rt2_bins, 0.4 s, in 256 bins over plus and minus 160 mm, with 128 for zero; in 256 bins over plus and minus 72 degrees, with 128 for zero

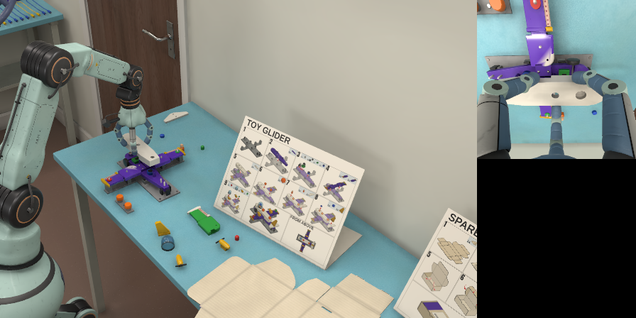R 418 154 113, 0 0 -100, 52 86 0, 61, tips 0 -37 146, 32 16 146, -37 21 147. Base. Camera -410 -1443 1300, 51 64 -57, 79 -62 0

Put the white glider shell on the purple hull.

0 129 125 110 128 128 128 173 128 128 128 127 129 128 128 128 128 128 128 128
